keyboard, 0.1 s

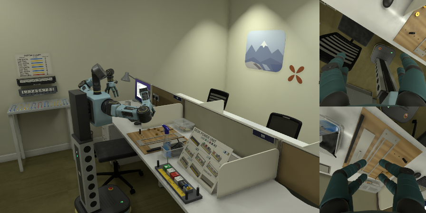R -101 638 1882, 14 97 20, -83 0 56, 25, tips 19 -21 131, 19 21 131, -19 21 131, -19 -21 131. L -482 546 2274, 0 100 1, 82 1 -57, 112, tips 19 66 131, 19 -66 131, -19 -66 131, -19 66 131. Base. Camera 1672, -1 28 96, 100 2 0

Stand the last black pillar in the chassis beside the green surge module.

R> a8 f14 w24
